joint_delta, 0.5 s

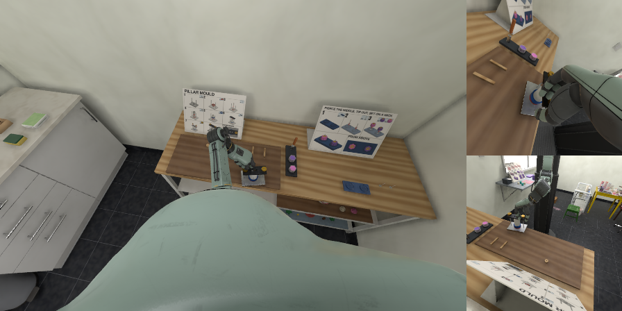R joints 3 16 86 -38 -113 101, 530 -147 148, 0 -1 -100, -44 -90 1, 35, tips 19 31 149, 30 82 150, 8 88 149, -14 48 80. Torso joints 834. Camera 97 -13 979, 51 -10 -86, -19 -98 0

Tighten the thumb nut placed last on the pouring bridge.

R497462553490556398498t500500500i500500500m500495501r500500500
